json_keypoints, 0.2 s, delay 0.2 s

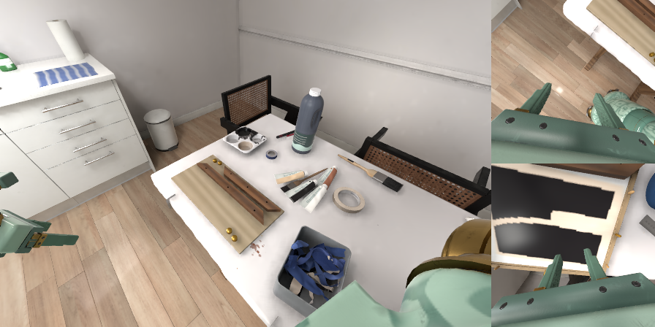R -297 -525 856, 2 -1 -100, 57 -82 2, 42. L 538 234 939, 28 -31 -91, -76 -65 -1, 80. Base. Head -29 44. Camera 143 -39 1364, 63 -35 -69, -48 -88 0
{"right": {"points": [-299.4, -524.2, 976.0, -314.7, -499.8, 855.5, -279.6, -550.5, 856.6]}, "left": {"points": [505.1, 271.1, 1047.7, 500.6, 201.1, 938.3, 576.1, 266.4, 939.0]}, "base": [0.0, 0.0, 0.000], "head": [-0.498, 0.764]}

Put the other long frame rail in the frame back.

{"right": {"points": [-202.7, -527.4, 982.0, -218.3, -500.6, 861.8, -183.8, -553.4, 862.1]}, "left": {"points": [504.9, 271.1, 1047.8, 500.4, 201.1, 938.4, 575.9, 266.4, 939.1]}, "base": [0.0, -0.1, 0.000]}
